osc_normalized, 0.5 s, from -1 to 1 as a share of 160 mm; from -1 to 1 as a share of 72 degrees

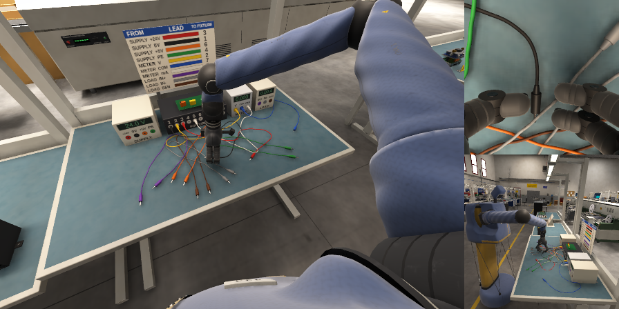R 676 -84 27, 1 6 -100, -97 24 0, 23, tips 0 -23 159, 15 22 160, -15 22 160. Base. Head -15 48. Camera 133 -25 640, 64 -17 -75, -26 -97 0

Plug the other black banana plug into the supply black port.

[0.021, 0.009, -0.050, 0.000, 0.000, 0.000, 0.70, 0.000, 0.000, 0.000, 0.000, 0.000, 0.000, 0.000, 0.000, 0.000, 0.000, 0.000, 0.000, 0.000, 0.000]
